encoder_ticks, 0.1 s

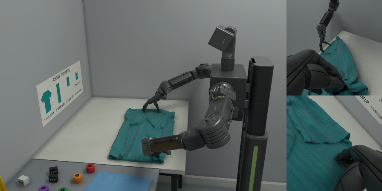R joints 58 69 -78 108 47 -44 43, 520 -297 12, 3 0 -100, 98 18 3, 81, tips 13 -8 103, 17 89 104, 3 89 106, -11 90 102, -23 88 86. L joints 29 89 -57 109 150 -54 -101, 356 286 58, 4 -39 -92, -10 91 -39, 0, tips 13 -34 106, 19 -45 106, 4 -44 107, -11 -38 102, -23 -40 92. Torso joints 653. Base. Camera 105 1427 775, 25 -91 -34, -97 -25 -3
2707,2834,1155,3279,2585,1543,2539,81,13,-8,103,17,89,104,3,89,106,-11,90,102,-23,88,86,2380,3060,1402,3291,3751,1434,894,0,13,-34,106,19,-45,106,4,-44,107,-11,-38,102,-23,-40,92,653,0,0,2048

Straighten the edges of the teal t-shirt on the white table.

2707,2833,1155,3277,2587,1543,2538,81,13,-10,103,17,88,104,3,89,105,-11,90,102,-23,88,86,2385,3021,1407,3249,3730,1430,910,0,17,-74,83,15,-22,95,4,-30,100,-11,-39,103,-23,-40,92,652,0,0,2048
